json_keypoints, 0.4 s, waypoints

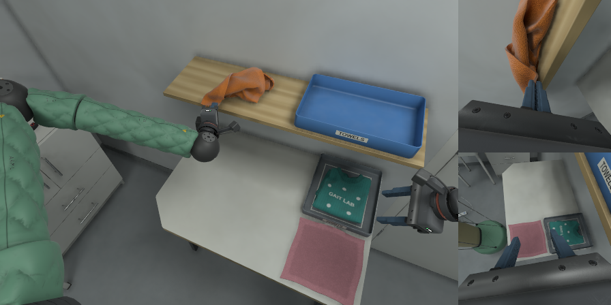R 633 -271 424, 13 59 -80, 98 1 17, 61. L 805 291 416, 93 33 -18, -17 -6 -98, 3. Base. Camera 210 -90 1072, 53 31 -79, 42 -90 -7
{"right": {"points": [617.1, -341.6, 519.8, 593.0, -271.9, 416.9, 672.9, -270.8, 430.8]}, "left": {"points": [693.8, 251.4, 437.2, 802.9, 290.8, 404.4, 806.8, 292.1, 426.8]}, "base": [0.0, 0.0, 0.000]}

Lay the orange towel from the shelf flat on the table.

{"right": {"points": [613.8, -298.1, 501.0, 585.5, -213.4, 411.1, 665.9, -214.2, 421.7]}, "left": {"points": [681.2, 263.6, 632.9, 774.6, 291.9, 562.4, 784.8, 294.0, 579.5]}, "base": [0.0, 0.1, 0.000]}
